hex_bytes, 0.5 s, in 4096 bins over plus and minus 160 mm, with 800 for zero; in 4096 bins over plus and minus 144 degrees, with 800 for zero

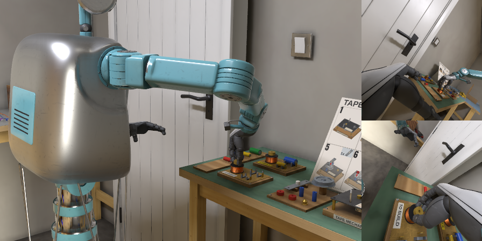R 193 469 1471, 1 100 -1, -18 1 98, 17, tips 15 30 124, 24 61 125, 6 62 125. L -118 440 1693, 50 14 -85, -86 20 -47, 96, tips 15 12 123, 21 -106 124, 4 -106 125. Base. Camera 1342, 0 22 98, 100 0 0

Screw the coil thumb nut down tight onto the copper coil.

80F7F68038048019C0FB0800800800800800800800800800800800800800800800000800800800800800800800800800800800800
